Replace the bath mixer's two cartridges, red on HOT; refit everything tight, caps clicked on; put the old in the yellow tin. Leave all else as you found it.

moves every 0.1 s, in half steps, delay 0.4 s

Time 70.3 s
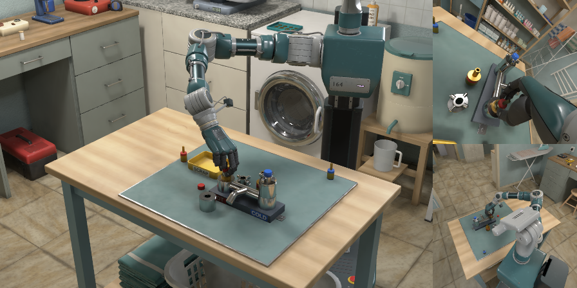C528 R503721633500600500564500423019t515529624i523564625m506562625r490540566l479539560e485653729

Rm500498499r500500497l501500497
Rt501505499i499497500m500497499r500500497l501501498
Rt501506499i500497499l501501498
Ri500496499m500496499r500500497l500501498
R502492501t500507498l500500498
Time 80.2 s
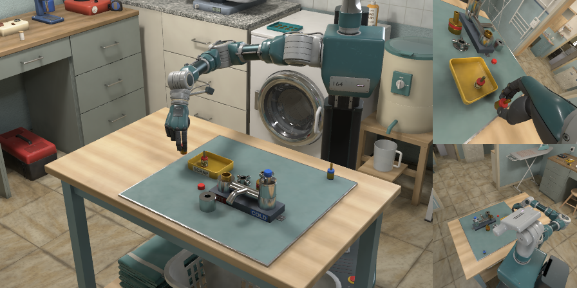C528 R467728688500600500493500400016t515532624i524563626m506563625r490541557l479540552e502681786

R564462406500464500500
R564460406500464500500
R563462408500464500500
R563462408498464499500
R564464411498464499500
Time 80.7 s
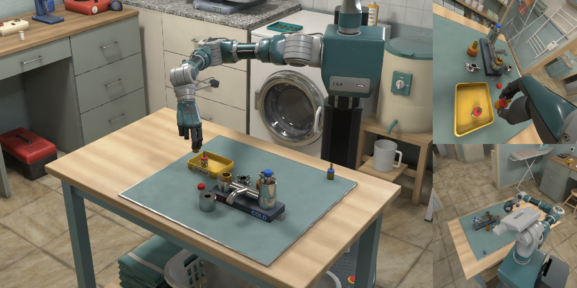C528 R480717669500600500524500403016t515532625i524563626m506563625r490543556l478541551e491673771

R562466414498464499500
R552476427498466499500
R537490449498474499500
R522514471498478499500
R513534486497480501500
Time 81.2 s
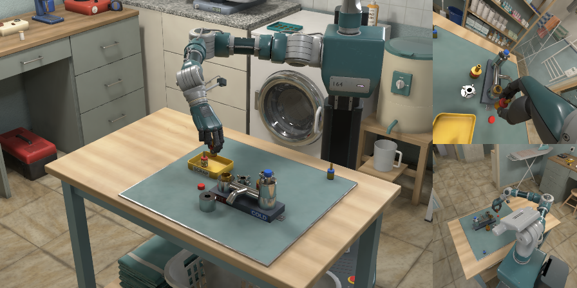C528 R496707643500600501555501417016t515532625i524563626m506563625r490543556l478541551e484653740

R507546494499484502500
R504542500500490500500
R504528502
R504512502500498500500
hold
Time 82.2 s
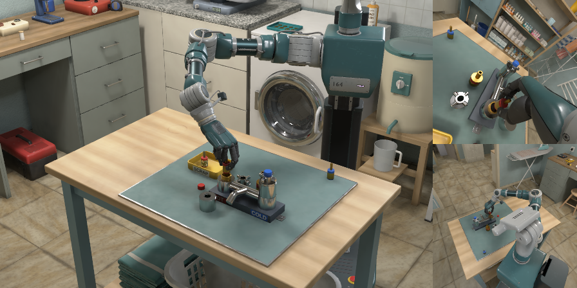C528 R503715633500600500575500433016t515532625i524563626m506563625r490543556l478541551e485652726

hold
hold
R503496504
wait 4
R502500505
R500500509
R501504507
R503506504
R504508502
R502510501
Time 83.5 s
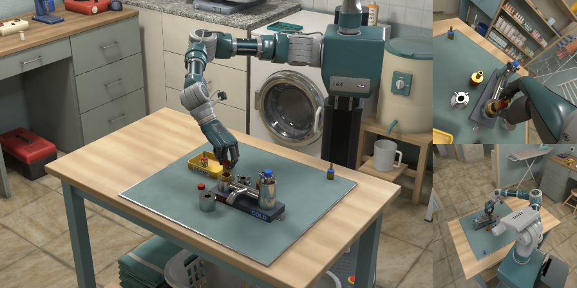C528 R503715634500600500575500433016t515532625i524563626m506563625r490543556l478541551e485652727

R501510503
R503510504
R504510502
R504510502
R502512501
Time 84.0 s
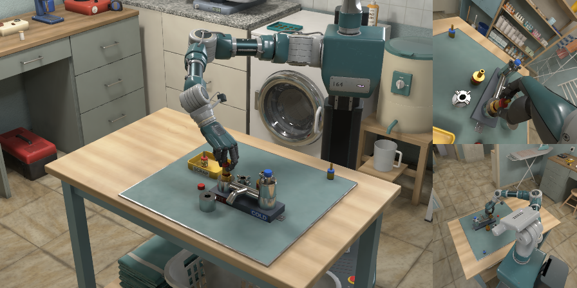C528 R502718634500600500575500433016t515532625i524563626m506563625r490543556l478541551e485653727

R502510501
hold
hold
hold
Rt501506498i499496499m500497499
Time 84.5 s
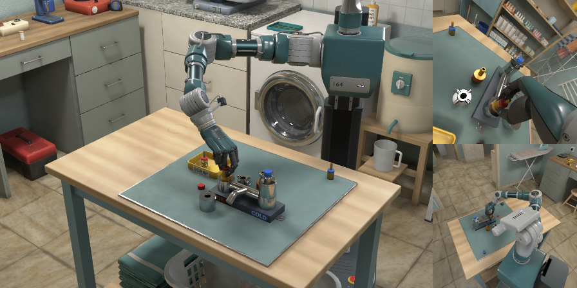C528 R502721634500600500575500433016t515532625i524563626m506563625r490543556l478541551e485654727

R504496502t500501500i500499500m500499500
Rt500499500i500501500m500501500
R503494504t500499500i500502500m500502500
R501484503t500498500i500503500m500503500
R502472501t500498500i500503500m500503500
R504452502t500493500i500505500m500506500r500499502l500500502
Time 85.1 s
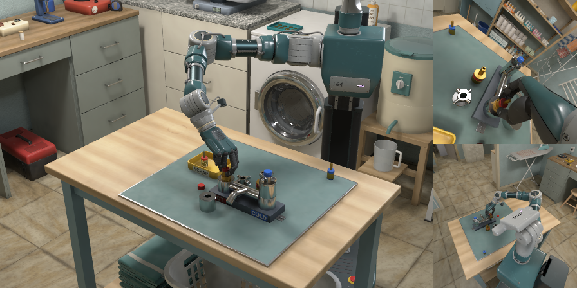C528 R502721634500600500575500433017t515532625i524564626m506563625r490543556l478541551e485654727

R504438502500498500500t500498500i500500499m500501500r500498506l500499503
R503432504500488500500t500494500i500504500m500505500l501498507
R504440502500480500500t500490500i500509500m500509500
R508454502500476500500t500488500i500512500m500511500r500500502
R516466503500476500500r500500502l500500502e505486485
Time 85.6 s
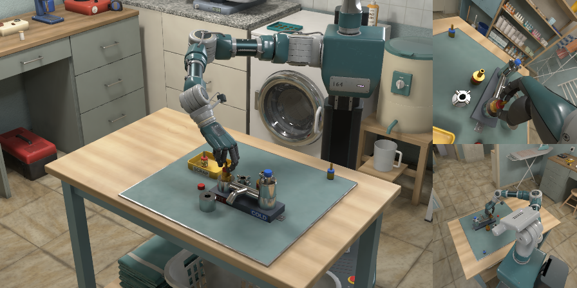C528 R502714634500600500575500433028t515526625i524569626m507569625r490542557l478541552e485652728

R523480507500474500500r500500502e505488485
R533490509500472500500r500500502l500500501e505490480
R544502510500468500500r500500502
R552510511500464500500
R558516512500462500500
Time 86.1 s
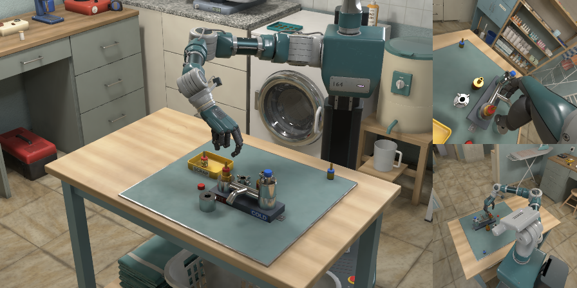C528 R504702634500600500585500447050t515514625i524580626m507580626r490540564l479539559e486649725

R563518512500464500500
R565518513500464500500
R562518513500464500500
R556522513500464500500e510500465
R549524509500464500500e511498467
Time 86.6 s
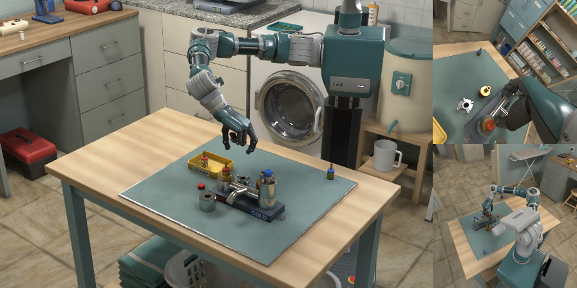C528 R515704636500600500597500474052t515514625i524581626m507580626r490540566l478539559e487649719

R540530508500466500500
R532536508500470500500
R520542505500472500500
R509544504500474500500
R504538502500482500500
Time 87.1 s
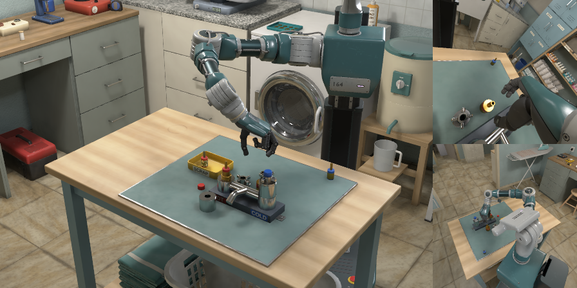C528 R528709638500600500600500502052t515514625i524581626m507580626r490540566l478539559e489649713

R502526501500490500500
R502512501
hold
hold
hold
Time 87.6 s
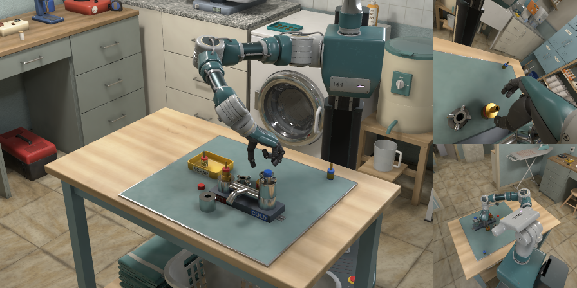C528 R532719639500600500597500525052t515514625i524581626m507580626r490540566l478539559e491652706

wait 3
R502508501
R500520500e503502495
R498538499
R499550497
R500556500
R502552501t500502500i500497500m500498500
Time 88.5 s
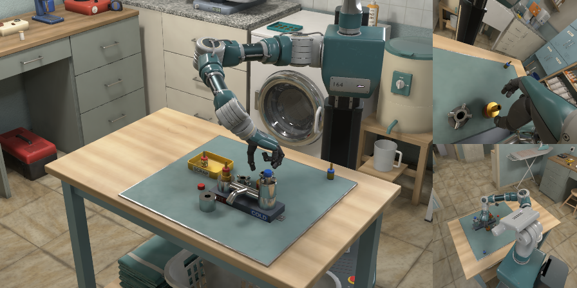C528 R532721639500600500596500527052t515514625i524581626m507580626r490540566l478539559e491653705

R504540502497500501500t500504499i499498499m500498499
R504526502t500502500i500498500m500498500
R504512502t500504500i500498500m500498500
Rt500499500i500499500m500500501
Rt500499500
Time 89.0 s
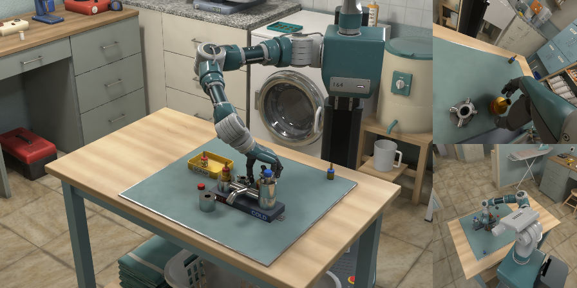C528 R531734639500600501596500527050t515514625i524579626m507579626r490540566l478539559e492659702

Rt500502500i500497500m500497500
Rt500505500i500496500m500494499
Ri500496500m500494499
Rt500505500i500495500m500494500
Rt500499500m499500500
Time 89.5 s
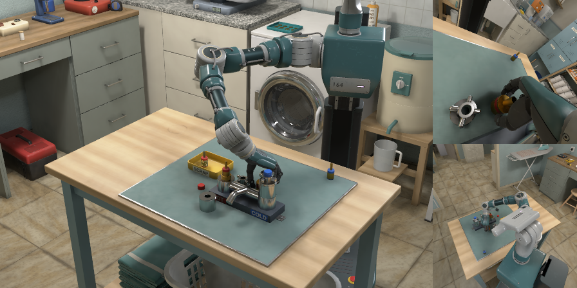C528 R531737639500600500596500527045t515517625i524577625m507577626r490540566l478539559e492659702

Rt500499500i500496500m500501500
Rt500505499i500499500m500498499
Rt501511499i500499500m500495499r500500498l500500498
Rt501510498r500500497l501500497
Rt500507499
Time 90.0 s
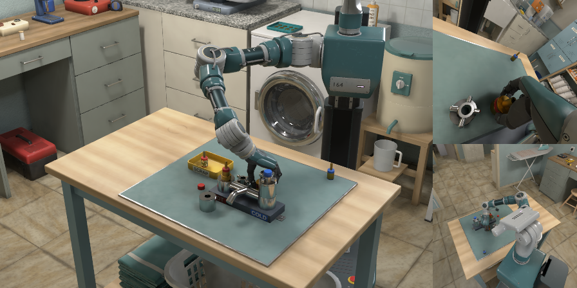C528 R531736639500600500596500527038t515519625i524571625m506573625r490540566l478539559e492659702

Ri499497499r500500497l501501497
Rr500500497
Rt500507499l500500498
Rr500500497l500500498
R502492501t500511498i500496499m500494498l500501498
R502480501t500512498i500495499r500501497l500501498e501490498
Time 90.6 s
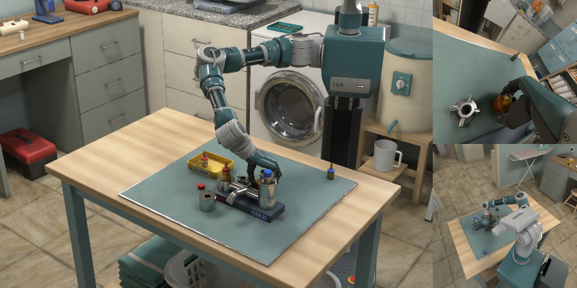C528 R531736639500600500596500527036t515521624i524571625m506572625r490540562l479540556e492659702

R502462501500492500500t500513497i500494499m500493498e503482495
R501446503500480500500l500501499e505474494
R494434499500470500500t501514497i499494499m500492498r500501499l500501499
R479430497500466500500t501515497
R463430494500462500500r499501499
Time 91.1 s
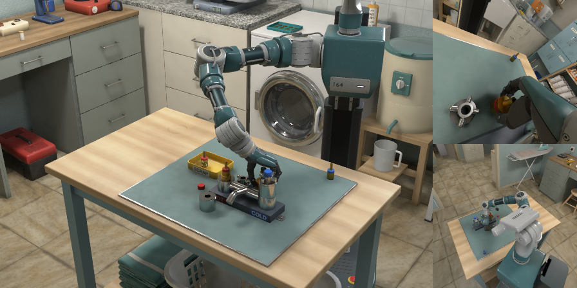C528 R531734639500600500596500527035t515521624i524571625m506572625r490541558l479541552e492659702

R452436493500460500500r499501499
R449438492500460500500
R447438491500460500500e520476472
R444436492499460502500e521474470
R442436491501460503500e524472472
